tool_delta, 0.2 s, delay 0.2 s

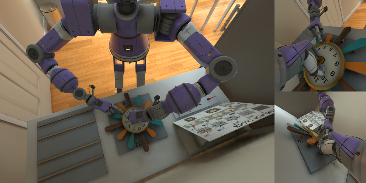R -119 767 269, 48 85 -21, 77 -52 -35, 0, tips 33 78 95, 29 110 122, 5 40 64, -10 37 58. L 15 747 220, 1 100 0, 100 -1 -1, 21, tips 17 -22 107, 17 -72 107, 6 -43 74, -10 -40 66. Base. Camera 785, 3 88 48, 100 -3 0

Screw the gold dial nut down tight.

R500500506503499500500t500500500i500504499m500500500r500500500 L501501501501501451499t500500500i500500500m500500500r500499499 B500500500
